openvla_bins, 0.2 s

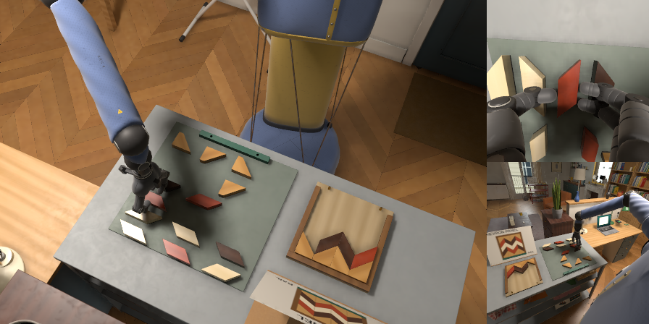R -298 116 1501, -2 49 87, 42 -79 45, 35, tips 0 -30 159, 15 28 160, -15 28 160. Camera 1411, 2 -48 -88

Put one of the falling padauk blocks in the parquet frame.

128 130 134 128 128 128 60 128 128 128 128 128 128 128 128 128
